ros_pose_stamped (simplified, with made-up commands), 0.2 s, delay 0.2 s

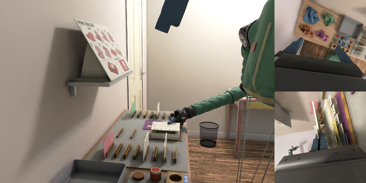R 518 -290 82, 66 74 -15, -2 -18 -98, 4. L 586 762 604, 36 2 -93, 4 -100 0, 110. Base. Camera 599 1050 573, 9 -97 -21, -100 -9 -1
right_pose: {position: {x: 0.5179, y: -0.2905, z: 0.0824}, orientation: {x: -0.722, y: 0.231, z: -0.263, w: 0.596}}
right_gripper: {position: 0.0039}
left_pose: {position: {x: 0.5863, y: 0.7617, z: 0.6043}, orientation: {x: -0.983, y: -0.021, z: -0.184, w: 0.005}}
left_gripper: {position: 0.1100}
base: {forward: 0.0000, left: 0.0000, turn_left: 0.000}

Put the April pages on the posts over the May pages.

right_pose: {position: {x: 0.5186, y: -0.2913, z: 0.0707}, orientation: {x: -0.723, y: 0.232, z: -0.263, w: 0.596}}
right_gripper: {position: 0.0000}
left_pose: {position: {x: 0.5864, y: 0.7617, z: 0.6042}, orientation: {x: -0.983, y: -0.021, z: -0.184, w: 0.005}}
